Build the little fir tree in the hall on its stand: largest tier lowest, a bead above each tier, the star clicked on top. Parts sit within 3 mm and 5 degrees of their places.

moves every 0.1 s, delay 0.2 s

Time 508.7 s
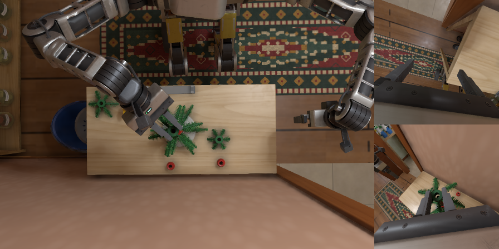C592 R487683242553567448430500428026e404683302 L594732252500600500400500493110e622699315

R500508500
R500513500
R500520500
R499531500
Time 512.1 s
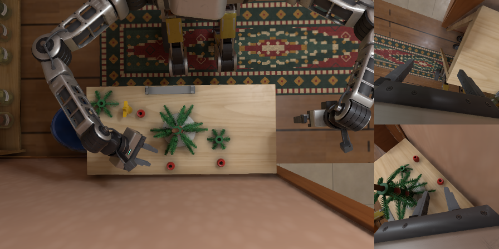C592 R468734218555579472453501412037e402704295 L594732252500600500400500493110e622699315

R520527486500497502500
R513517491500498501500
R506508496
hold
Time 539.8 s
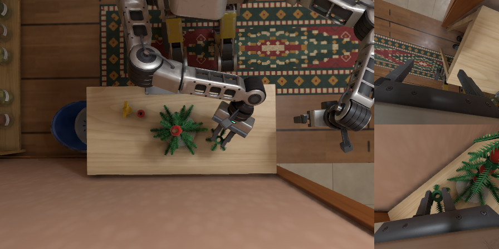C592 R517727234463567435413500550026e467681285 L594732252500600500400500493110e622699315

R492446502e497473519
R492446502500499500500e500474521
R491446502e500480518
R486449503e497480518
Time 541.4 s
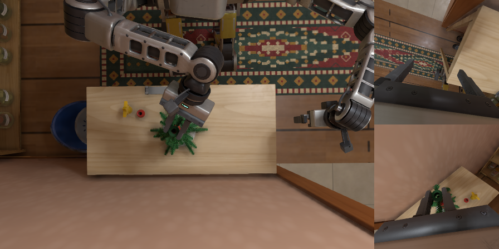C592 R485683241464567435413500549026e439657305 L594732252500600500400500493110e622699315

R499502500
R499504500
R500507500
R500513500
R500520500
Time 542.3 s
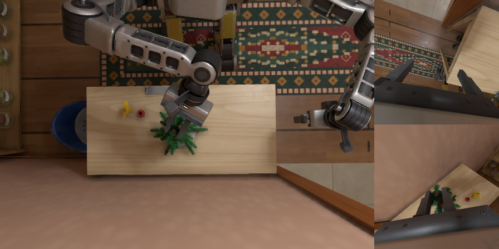C592 R485692241464567435413500549026e437659303 L594732252500600500400500493110e622699315

R500507500
hold
hold
R500501500500500500514
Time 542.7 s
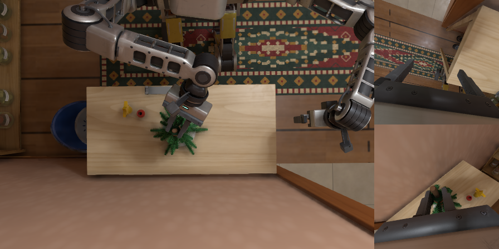C592 R485700242464567435413500549026e436661301 L594732252500600500400500493110e622699315

hold
hold
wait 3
R500499501
R503496505
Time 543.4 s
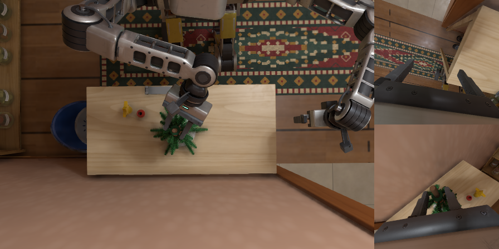C592 R485700242464567435413500549040e436661301 L594732252500600500400500493110e622699315

R506492511
R510488522501500500497
R510488531501499500497e504488514
R496502534503498498500
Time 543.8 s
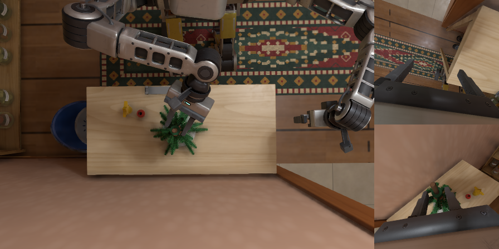C592 R487697247464567435413500549037e438659303 L594732252500600500400500493110e622699315

R480521532505498497500
R470532525506498497500
R467535519506498497500
R465536510506498497500
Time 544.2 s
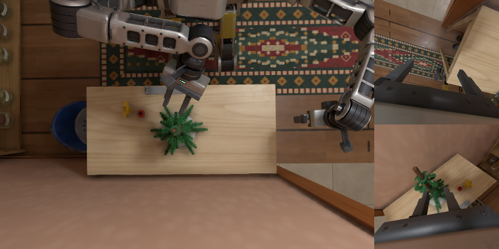C592 R482701259467571437411500546037e432658307 L594732252500600500400500493110e622699315

R464536501506498498500
R463535495505498498500
R464535491504499498500e464528507
R467537491503499499500e470527507
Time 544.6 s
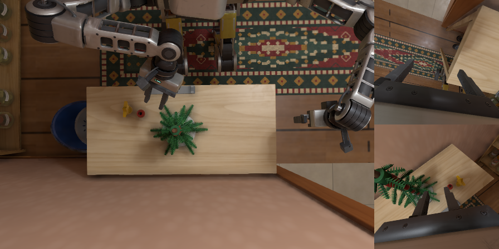C592 R465719262473578443410500543037e409670308 L594732252500600500400500493110e622699315

R473540492503499499500e475527504
R481542494502499499500e483524499
R489541497e491519495
R496531499
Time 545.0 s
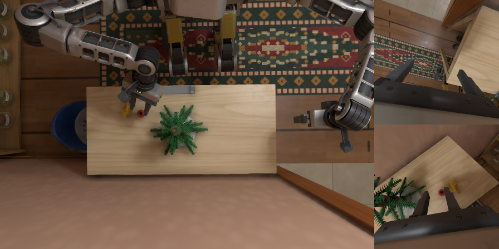C592 R453737258476581446409500541037e398682309 L594732252500600500400500493110e622699315

R499519500501500500500
R500509500
R500502500
hold
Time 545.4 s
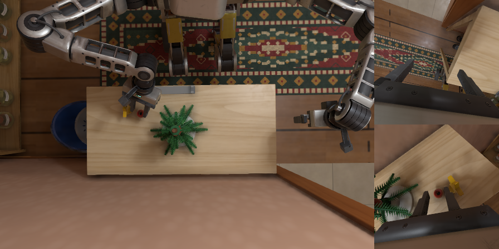C592 R451746258476581447409500541037e397686307 L594732252500600500400500493110e622699315

hold
R500504499
R499509498
R498516497
R498520497
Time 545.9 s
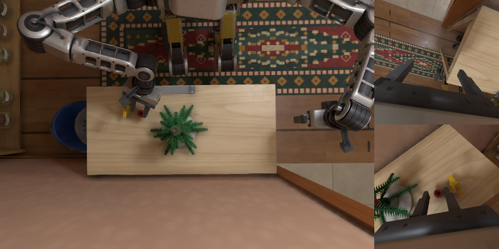C592 R451748258476581447409500541037e398687306 L594732252500600500400500493110e622699315

R498519497
R499515497
R500509498
R500504500
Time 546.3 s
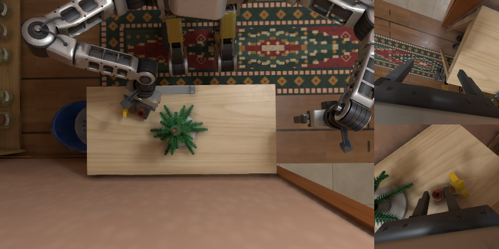C592 R451755256476581447409500541037e398690304 L594732252500600500400500493110e622699315

R500501500
hold
hold
R500500500500500500463
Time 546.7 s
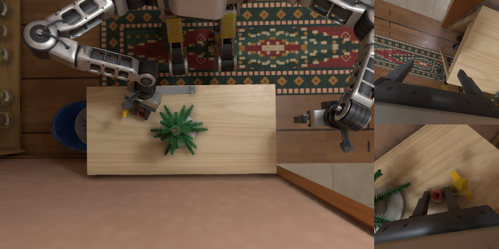C592 R451757256476581447409500541037e398691304 L594732252500600500400500493110e622699315

hold
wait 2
R500499500
R500492500500499500500e499494504
R501483499e498490507
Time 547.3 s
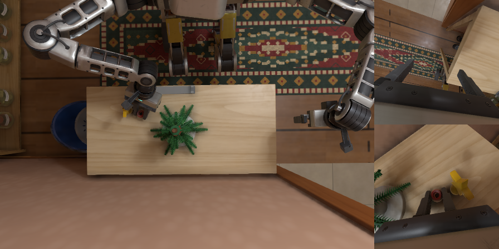C592 R451757256476581447409500541026e398691304 L594732252500600500400500493110e622699315

R505470498500497500500e499488509
R510458495500494500500e501485510
R514450494500492500500e503482509
R516448493500492500500e506481507
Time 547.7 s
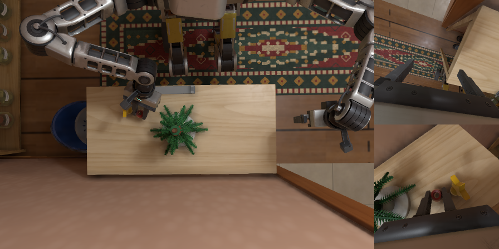C592 R452747255478581446407500538026e398685307 L594732252500600500400500493110e622699315

R517448492500492500500e509481505
R517449492500491500500e510482504
R517449492499491500500e511483503
R517448492499491500500e513483502
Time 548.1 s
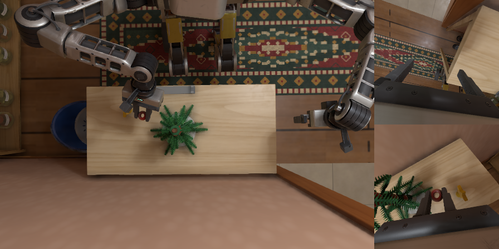C592 R458727252484581444404500528026e400679309 L594732252500600500400500493110e622699315

R517448493500491500500e515483501
R518448493500491500500e517483500
R518449492500491500500
R519451491499491500500
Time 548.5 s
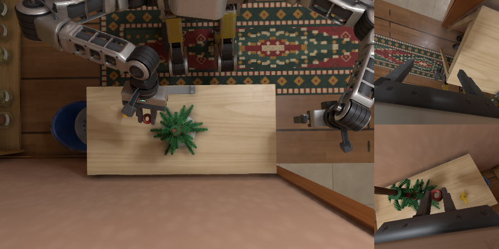C592 R466704249492581442401500514026e406671310 L594732252500600500400500493110e622699315

R523464490499487500500
R528478489499483500500
R528492487500483500500
R526501489500484500500
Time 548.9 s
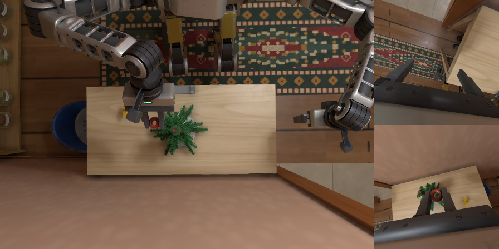C592 R475684246501581441400500497026e414665309 L594732252500600500400500493110e622699315

R517508493500489499500
R508511497500494499500
R503508499
hold
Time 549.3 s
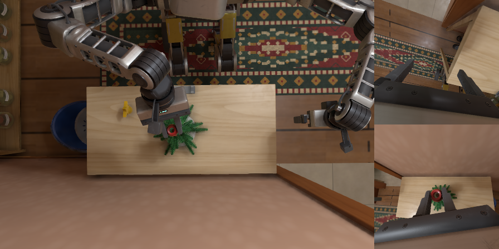C592 R486683241515581443403500475026e419667304 L594732252500600500400500493110e622699315

hold
hold
R498500500
R497501500
R498502500
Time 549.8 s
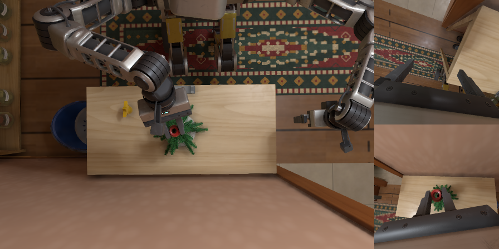C592 R487685241516581444404500473026e418667303 L594732252500600500400500493110e622699315

R499504500
R500505500
R500507500
R500511500
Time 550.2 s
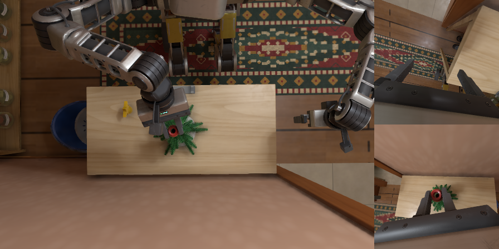C592 R486686241516581444404500473026e417668303 L594732252500600500400500493110e622699315

R500514500e496502501
R500518500
R500520501
R500517500
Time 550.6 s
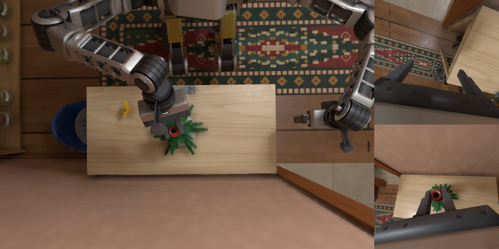C592 R486691241516581444404500473026e416669303 L594732252500600500400500493110e622699315

R500510500
R500504500
hold
hold
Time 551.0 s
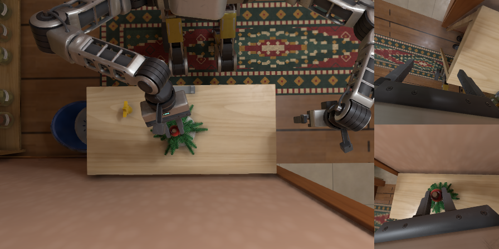C592 R486697241516581444404500473026e414671302 L594732252500600500400500493110e622699315

R500502500500500500512
hold
hold
hold
R499498503500499500500
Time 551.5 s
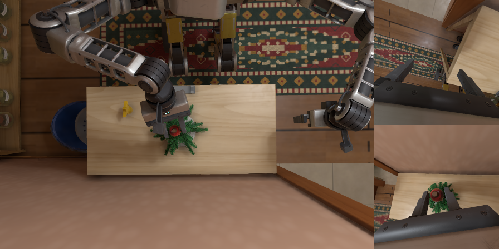C592 R486698241516581443404500473038e414671302 L594732252500600500400500493110e622699315

R498495508500498500500
R494494516499495500534
R488496523498490499500
R482503522498486498500
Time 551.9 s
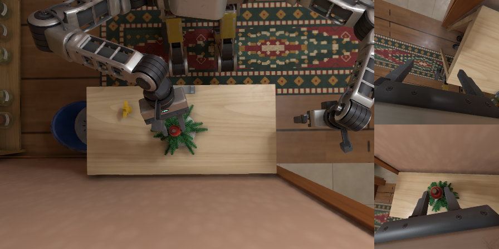C592 R485697244518581443404500471038e413671303 L594732252500600500400500493110e622699315

R478513514499484498500
R477521508499483498500
R476524506498483498500
R476524505498483498500
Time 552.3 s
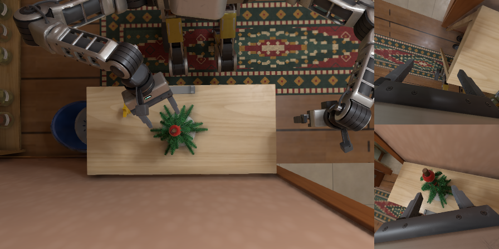C592 R477700252532578447413502451072e400679309 L594732252500600500400500493110e622699315

R476524505499482497500
R476524505498482497500
R476524506498483498500
R476524506498483498500
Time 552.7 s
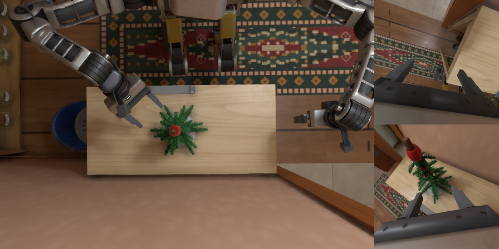C592 R465712254550575456432503427072e385699320 L594732252500600500400500493110e622699315

R476523506498482498500
R475524506498482498500
R475524506498483498500
R475524506498483498500
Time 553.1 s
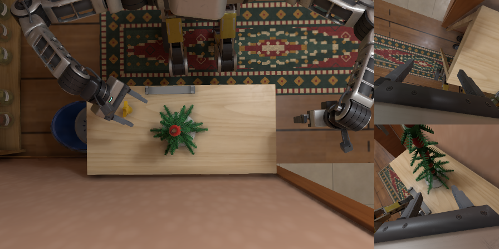C592 R455721257561572467451503413072e381707327 L594732252500600500400500493110e622699315

R475524507498482498500
R475523506498483498500
R477522506498484498500
R481518505498487498500
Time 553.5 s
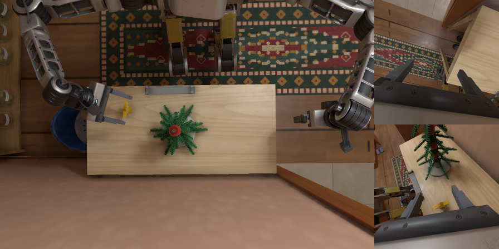C592 R444732259571569483475502403072e379712333 L594732252500600500400500493110e622699315

R487512503499491499500
R493506501499495500500
R498502500
R500501500
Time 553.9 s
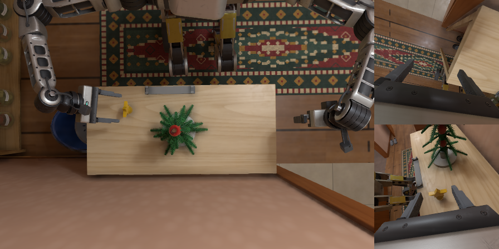C592 R437738261574567494492500400072e378714333 L594732252500600500400500493110e622699315

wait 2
R502503500
R504507500
R508513500
R510518500501501500500
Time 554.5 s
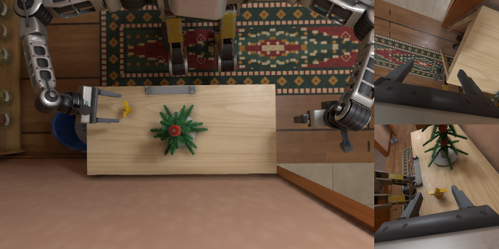C592 R437739261574567494493500400072e379714333 L594732252500600500400500493110e622699315

R510517499
R508513499500501500500
R505508500
hold
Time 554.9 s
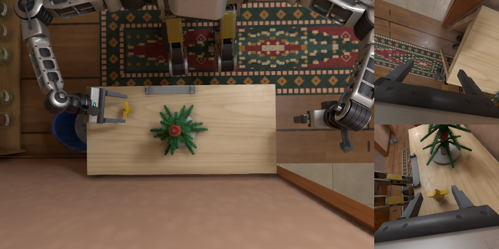C592 R441746261574567494492501400072e379714333 L594732252500600500400500493110e622699315

R500501500
R500500500500500500460
R500500500500500500460
R500500500500500500460
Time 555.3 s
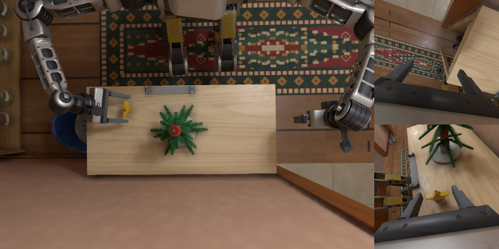C592 R442748261574567494491500400072e379715333 L594732252500600500400500493110e622699315

R500500500500500500490
R500499500500500500490
R500492499500502500490
R501483498500504500500
R507473496500508500500
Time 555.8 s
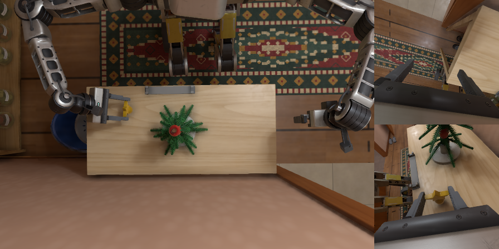C592 R442748261574567494491500400056e379715333 L594732252500600500400500493110e622699315

R513465494500513500500
R517462492500517500500
R519464490500519500500
R520465490500519500500e503489494
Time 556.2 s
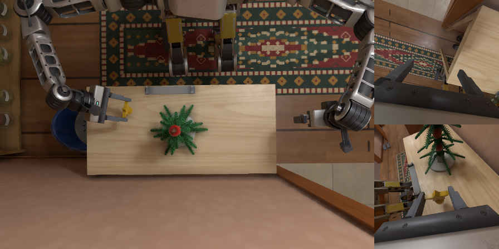C592 R446735259572567482475500403056e379713333 L594732252500600500400500493110e622699315

R519465490500519499500e503487491
R519465490500519499500e505484487
R519467490500519500500
R518466491500519500500
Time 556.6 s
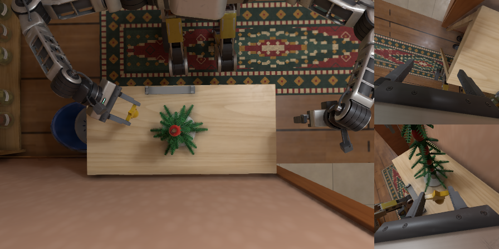C592 R454719254564567462449500414056e380708329 L594732252500600500400500493110e622699315

R518465491500519500500
R518466491500519500500
R518466491500519499500
R517465491500519499500e522464483
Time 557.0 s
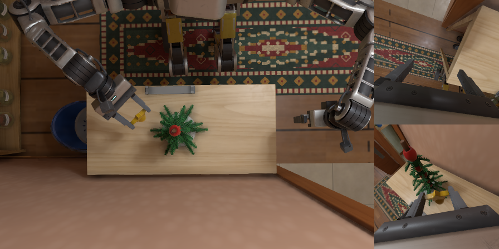C592 R461706251552567447429500430056e384700322 L594732252500600500400500493110e622699315

R517465491500519500500
R518466492500519500500
R518466492500519500500
R517466492500519500500
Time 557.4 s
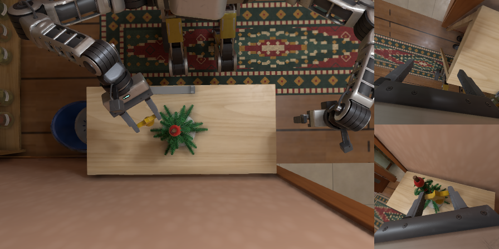C592 R469690247535567434412500453056e393685314 L594732252500600500400500493110e622699315

R518468492500519500500
R522478491500518500500
R525490491499516500500
R518502493499511500500e526486496
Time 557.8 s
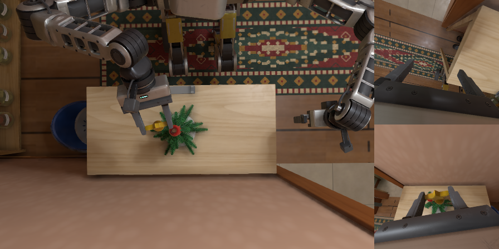C592 R477676243514567427402500481056e409669309 L594732252500600500400500493110e622699315

R509510496500506500500
R502509499
hold
hold
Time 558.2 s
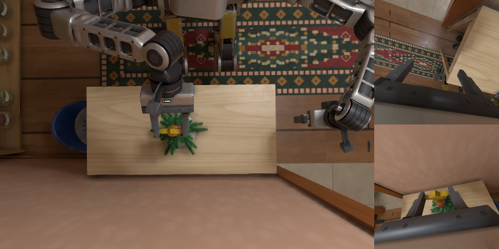C592 R485676241501567426400500499056e422662307 L594732252500600500400500493110e622699315

hold
R501501500
R501502500
R501504500
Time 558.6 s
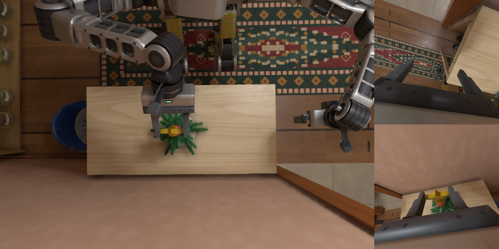C592 R485676241501567426400500499056e421662307 L594732252500600500400500493110e622699315

R500506500
R500507500
R500506500
hold
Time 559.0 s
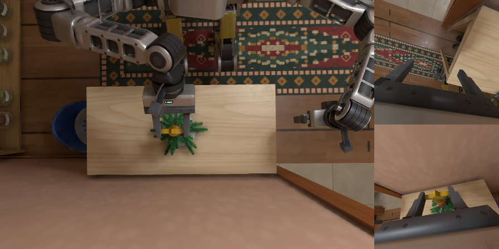C592 R485678241501567426400500498056e421663306 L594732252500600500400500493110e622699315

hold
R500500500
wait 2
R500503500
R500506500
R499508499501500500500
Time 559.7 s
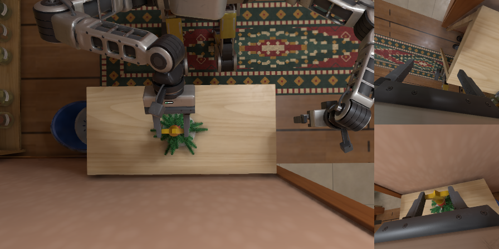C592 R485679241501567426400500499056e421663306 L594732252500600500400500493110e622699315

R499509498502500500500
R500513498503500500500
R500515498504500500500
R500516497
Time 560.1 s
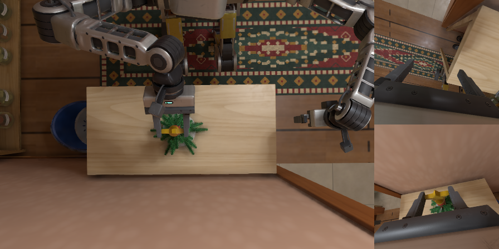C592 R485681240502567426400501498056e420664306 L594732252500600500400500493110e622699315

R500515497
R500511498503500501500
R500506499502500501500
R500502499501500501500
R499498500500500500500
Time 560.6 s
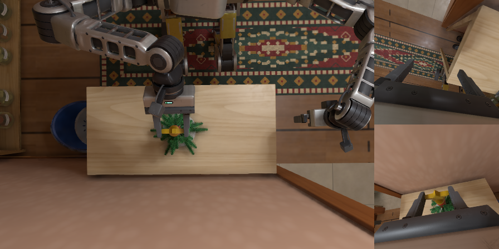C592 R485681241501567426400500498056e420664306 L594732252500600500400500493110e622699315

R499496500
R500495500
R501496500
hold
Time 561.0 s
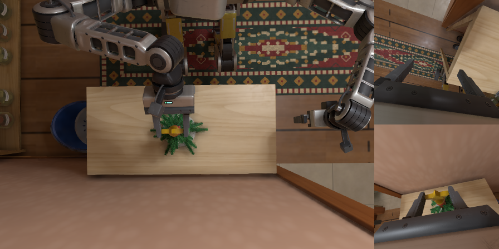C592 R485680240502567426400501498056e420664306 L594732252500600500400500493110e622699315

hold
hold
R499502501
R499504501
R499504501
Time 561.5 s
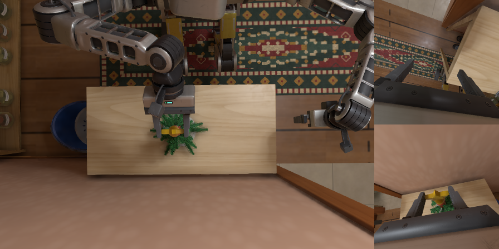C592 R485680240501567426400500498056e420664306 L594732252500600500400500493110e622699315

hold
hold
R500501500500500501516
hold
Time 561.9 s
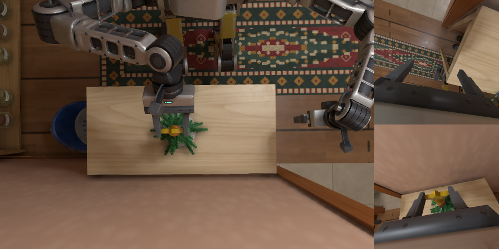C592 R485681241502567425400501498056e419664306 L594732252500600500400500493110e622699315

hold
hold
R500500501
R500498504
R500495510
